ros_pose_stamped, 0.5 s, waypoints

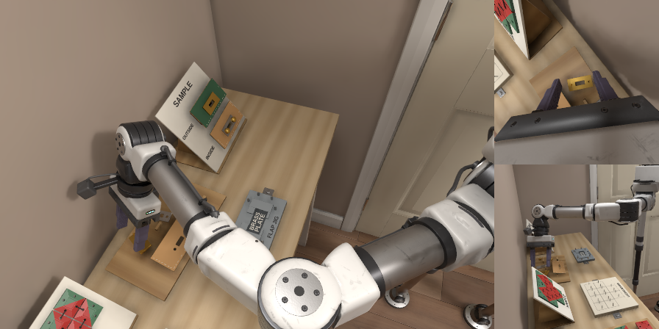R 864 117 62, 21 41 -89, 83 -56 -6, 60. Camera 520 345 715, 19 -55 -81, -97 -24 -6
pose: {position: {x: 0.8641, y: 0.1168, z: 0.0620}, orientation: {x: -0.861, y: -0.451, z: -0.193, w: 0.134}}
gripper: {position: 0.0598}

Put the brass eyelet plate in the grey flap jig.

pose: {position: {x: 0.8647, y: 0.1127, z: 0.0357}, orientation: {x: -0.866, y: -0.446, z: -0.161, w: 0.163}}
